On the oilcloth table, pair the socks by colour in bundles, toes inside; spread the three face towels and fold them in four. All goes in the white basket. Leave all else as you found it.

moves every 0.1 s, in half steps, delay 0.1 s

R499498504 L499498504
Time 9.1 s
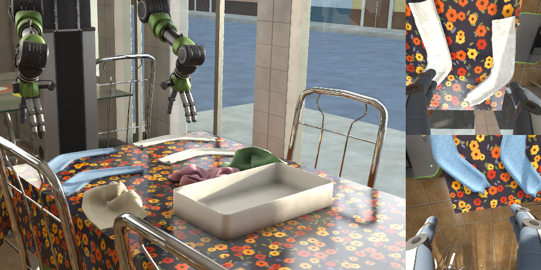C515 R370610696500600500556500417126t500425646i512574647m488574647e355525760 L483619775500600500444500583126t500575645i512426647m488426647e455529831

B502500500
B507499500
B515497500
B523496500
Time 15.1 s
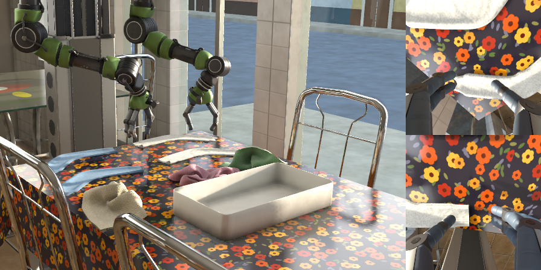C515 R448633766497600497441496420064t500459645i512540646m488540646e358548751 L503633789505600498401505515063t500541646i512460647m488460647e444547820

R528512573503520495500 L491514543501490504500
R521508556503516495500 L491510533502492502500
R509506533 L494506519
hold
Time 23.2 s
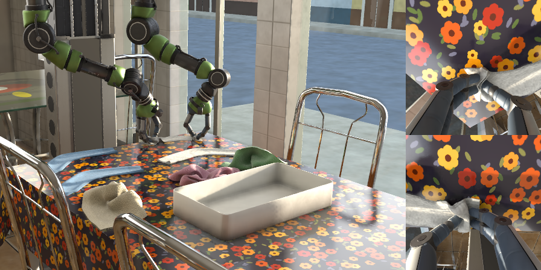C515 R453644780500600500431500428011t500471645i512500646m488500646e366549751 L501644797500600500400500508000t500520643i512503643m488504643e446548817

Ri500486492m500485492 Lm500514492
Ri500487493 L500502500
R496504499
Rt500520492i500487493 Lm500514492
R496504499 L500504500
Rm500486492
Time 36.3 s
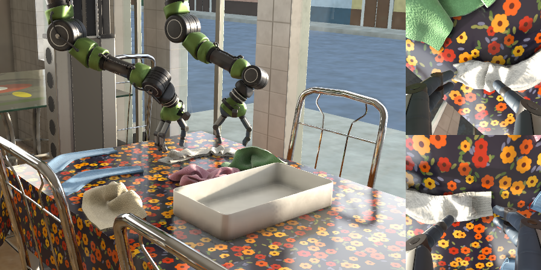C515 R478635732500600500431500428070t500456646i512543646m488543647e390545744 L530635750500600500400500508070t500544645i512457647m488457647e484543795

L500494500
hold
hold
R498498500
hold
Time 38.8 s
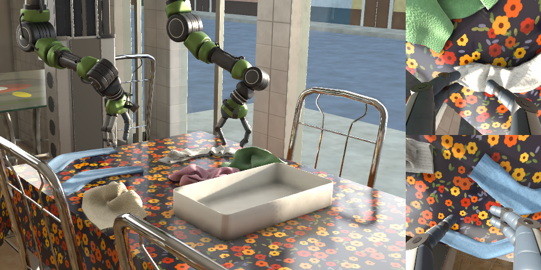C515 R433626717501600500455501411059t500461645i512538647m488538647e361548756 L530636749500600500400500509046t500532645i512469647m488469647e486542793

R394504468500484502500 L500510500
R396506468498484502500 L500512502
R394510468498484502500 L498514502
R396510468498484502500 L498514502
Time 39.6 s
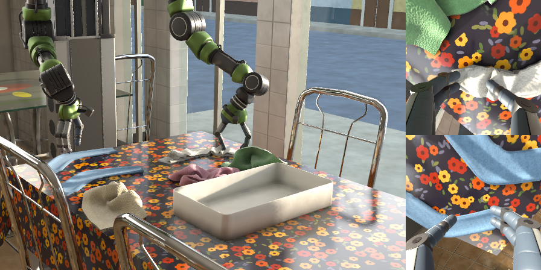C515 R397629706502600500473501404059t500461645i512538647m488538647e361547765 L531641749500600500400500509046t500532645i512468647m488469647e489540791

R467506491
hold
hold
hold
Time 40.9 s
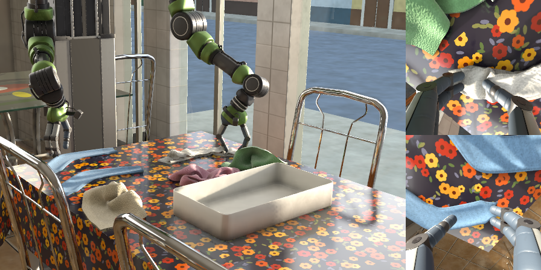C515 R391630704501600498476498403059t500461645i512538647m488538647e362547766 L531642749500600500400500509030t500524645i512477647m488477647e489540791

Lt500496500i500505500m500505500
Lt500496500i500505500m500505500
L498500502t500496500i500505500m500505500
L498502502t500496500i500505500m500506500
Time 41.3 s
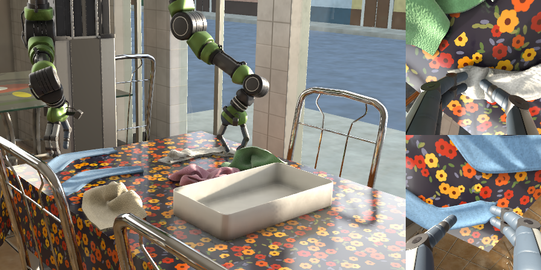C515 R391630704501600498476498403059t500461645i512538647m488538647e362547766 L531642749500600500400500509020t500520645i512482647m488483647e489540791

L498504500t500496500i500505500m500506500
L500504500t500496500i500505500m500506500
L498504500t500496500i500506500m500506500
L498504502t500496501i500506500m500506500
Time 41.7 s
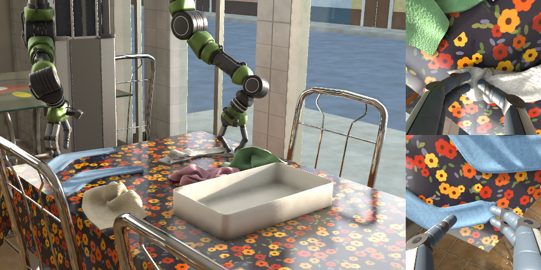C515 R390630704501600498476498403059t500461645i512538647m488538647e362547766 L531643749500600500400500509009t500515645i512488647m488489647e490540790

L498504502t500496500i500506499m500506499
Lt500495500i500506500m500506500
Lt500494500i500506500m500506500
Li500505500m500505500
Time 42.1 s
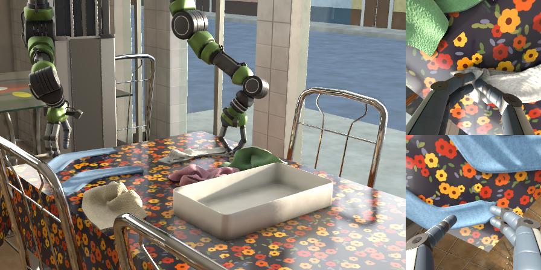C515 R390630704501600498476498403059t500461645i512538647m488538647e362547766 L531643749500600500400500509000t500511646i512494647m488495647e490539790

Lt500497499i500503499m500503499
Lt500486493i500512494m500512494
Lt500476487i500519490m500520490
Lt500472483i500523487m500523487
Lm500523487
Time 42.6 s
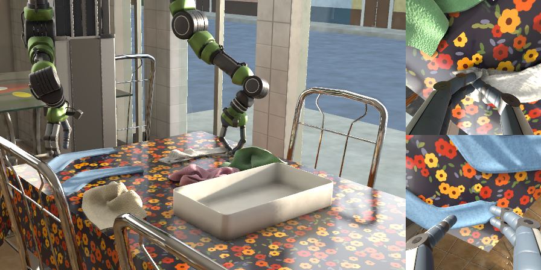C515 R390630704501600498476498403059t500461645i512538647m488538647e362547766 L531643749500600500400500509000t500509645i512497647m488497647e491539790

hold
hold
L497504504
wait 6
L498502502
hold
hold
hold
L497504504
hold
hold
L497502504t500475485i500520489m500521488
Lt500492494i500503496m500503496
L499498504t500519501i500476501m500476501
L500496502t500531501i500468501m500462500
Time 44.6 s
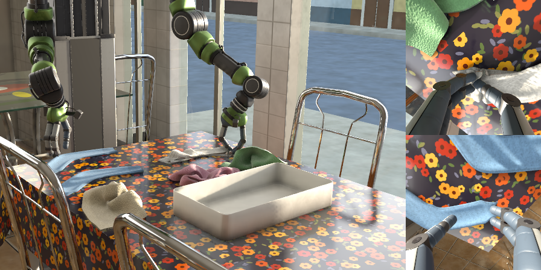C515 R390631704501600498476498403059t500461645i512538647m488538647e362547766 L531643749500600500400500509000t500509644i512496646m488496646e491539790

L500494502498498500500t500534502i500460500m500462500
L500494502t500532498i500470498m500467497
L500492502t500523497i500484498m500483497
L500490502i500497500m500496500
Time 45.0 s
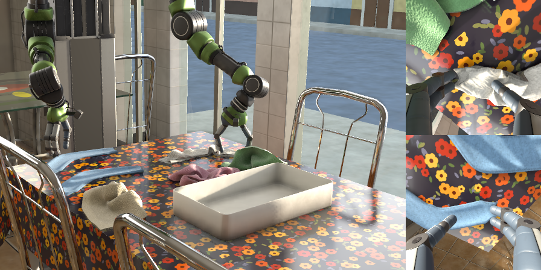C515 R391630704501600498476498403059t500461645i512538647m488538647e362547766 L531643749500600499400500508073t500546645i512456646m488455646e490540791

L500492502t500498501m500504501
L502492502t500491502i500503501
L502492500
L502492500t500494501
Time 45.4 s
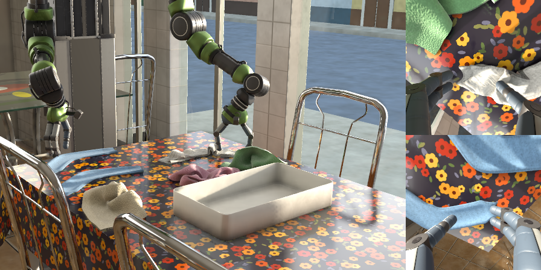C515 R390630704501600498476498403059t500461645i512538647m488538647e362547766 L531641749500600499400500508075t500548645i512456647m488456646e489540791

L502494500
L504494501
L504494501
L504494501
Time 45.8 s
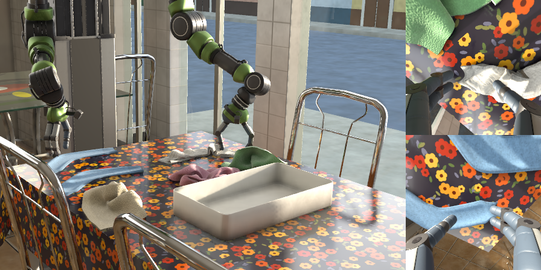C515 R391630704501600498476498403059t500461645i512538647m488538647e362547766 L532640749500600499400500508070t500544646i512457647m488457646e489540791

L504494501
L506496501
L506496501
L506498501
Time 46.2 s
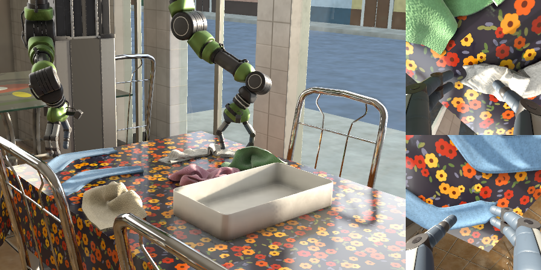C515 R391630704501600498476498403059t500461645i512538647m488538647e362547766 L533640749500600499400500508070t500544646i512457647m488457646e490540791

L504500501
L504502501
hold
hold
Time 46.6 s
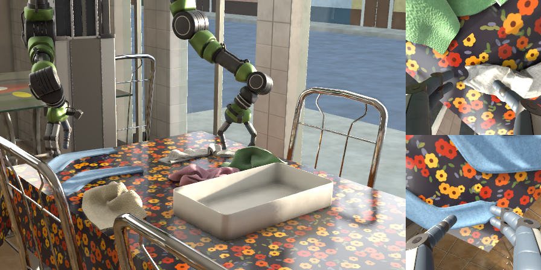C515 R391630704501600498476498403059t500461645i512538647m488538647e362547766 L534640749500600499400500508070t500544646i512457647m488457646e491539790

L500500502
hold
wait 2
L496498501
L492498500
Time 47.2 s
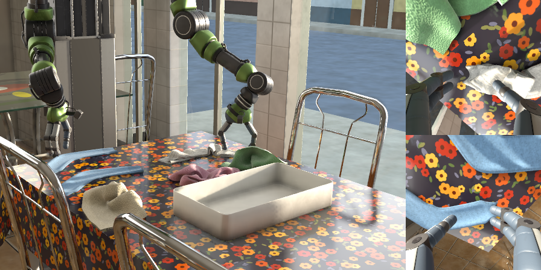C515 R391630704501600498476498403059t500461645i512538647m488538647e362547766 L534640749500600499400500508070t500544646i512457647m488457646e492539790

L488500499502502500500
L484500499
L484502499502504500500
L486506499
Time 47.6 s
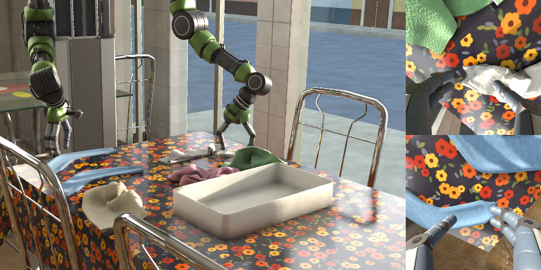C515 R391630704501600498476498403059t500461645i512538647m488538647e362547766 L532641749500600500400500509070t500544646i512457647m488457646e490540790

L490510500
L494512501
L496510501
L498508502
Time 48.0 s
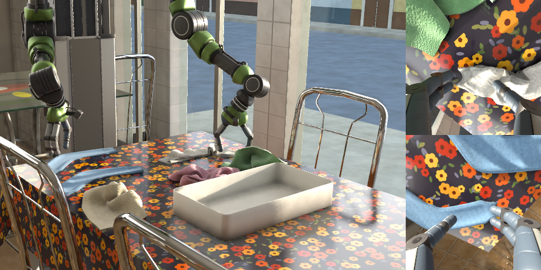C515 R390630704501600498476498403059t500461645i512538647m488538647e362547766 L531642749500600501400500510070t500544646i512457647m488457646e490539790

hold
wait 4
L500500502t500501500
hold
hold
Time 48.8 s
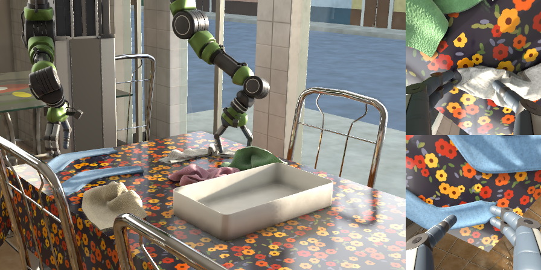C515 R391630704501600498476498403059t500461645i512538647m488538647e362547766 L531643749500600501401500510070t500544646i512457647m488457646e491539789

hold
L500500502
L500502502t500500499
hold
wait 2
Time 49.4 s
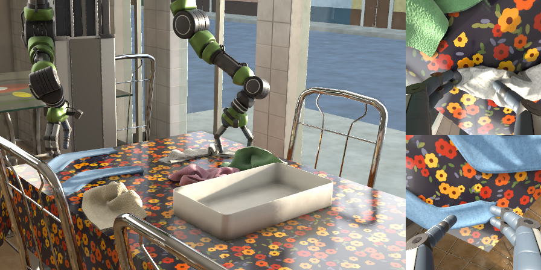C515 R390630704501600498476498403059t500461645i512538647m488538647e362547766 L531644749499600501400499510070t500544645i512457647m488457646e492539789

L500502502t500500501
hold
hold
L498502502
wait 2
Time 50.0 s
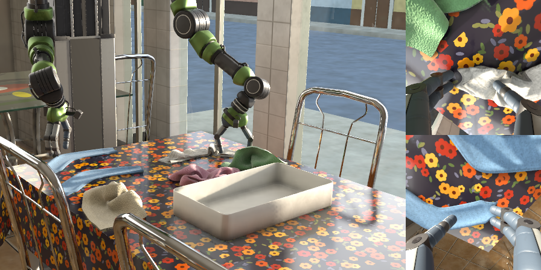C515 R390631704501600498476498403059t500461645i512538647m488538647e362547766 L531644749499600501400499510070t500544645i512457647m488457646e492538789

Lt500498500i500502500m500502500
L498502502t500495500i500505500m500505500
L494502501m500505500
L491502502t500495500i500505500m500505500
L491502502t500495500i500505500m500505500
L491502502t500495500i500505500m500505500
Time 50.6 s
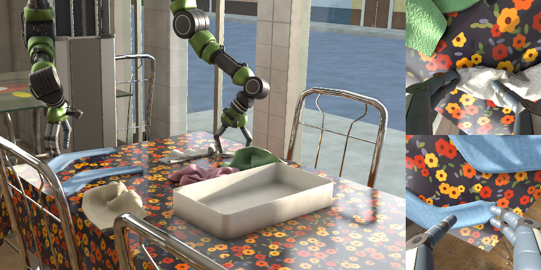C515 R390631704501600498476498403059t500461645i512538647m488538647e362547766 L530644749499600501400499510063t500541645i512462647m488461647e491539789

L491502502t500495500i500505500m500505500
L491502502t500495500i500505500m500505500
L489502502t500495500i500505500m500505500
L489504502t500495501i500505500m500505500
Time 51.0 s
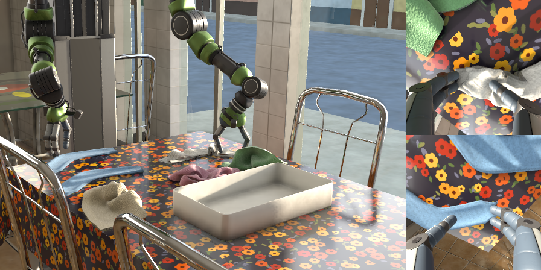C515 R390630704501600498476498403059t500461645i512538647m488538647e362547766 L529644749499600501400499510053t500537645i512467647m488467647e490540790

L489502502t500496501i500505500m500505500
L491502502t500496501i500505500m500505500
L489504502t500495500i500505500m500505500
L489504502t500495500i500505500m500505500
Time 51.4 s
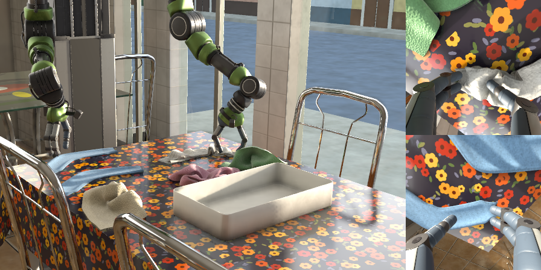C515 R390630704501600498476498403059t500461645i512538647m488538647e362547766 L528643749499600501400499510042t500532646i512473647m488472647e488540791

L489504502t500495500i500505500m500505500
L491502502t500495500i500505500m500505500
L491502502t500496500i500505500m500505500
L491504502t500496500i500505500m500505500
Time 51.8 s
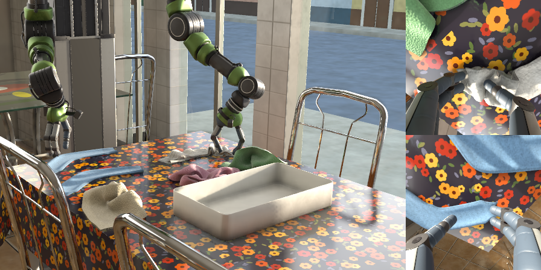C515 R390631704501600498476498403059t500461645i512538647m488538647e362547766 L526643749499600501401499510030t500526645i512479647m488479647e486541792

L491504502t500496500i500506500m500505500
Lt500496501i500506500m500505500
Lt500496501i500506500m500505500
L498502502t500496501i500506500m500505500
